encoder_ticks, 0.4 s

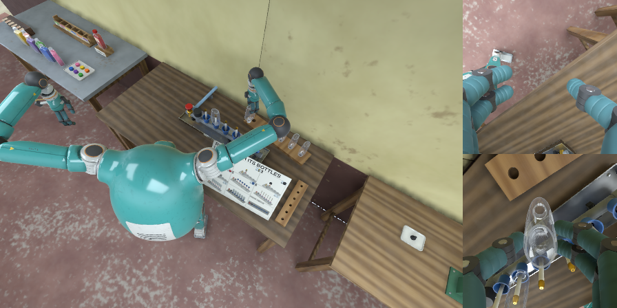R joints 95 90 -76 92 -77 91 3, 467 -429 241, 1 -1 -100, -94 -35 0, 28, tips 0 -23 145, 12 22 146, -12 22 147. L joints 87 121 -61 114 -64 97 32, 298 470 315, 0 0 -100, 97 24 0, 56, tips 0 37 145, 12 -36 147, -12 -36 147. Torso joints 470. Base. Camera -375 -317 1219, 48 -1 -88, 3 -100 3
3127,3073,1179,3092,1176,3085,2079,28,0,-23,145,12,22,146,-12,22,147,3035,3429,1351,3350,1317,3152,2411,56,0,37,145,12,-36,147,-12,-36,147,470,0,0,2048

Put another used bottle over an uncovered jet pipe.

3251,3053,1188,3207,1240,3156,2615,13,0,-14,143,12,16,145,-12,14,145,3039,3433,1355,3350,1320,3154,2410,56,0,37,145,12,-36,146,-12,-36,146,469,0,0,2048
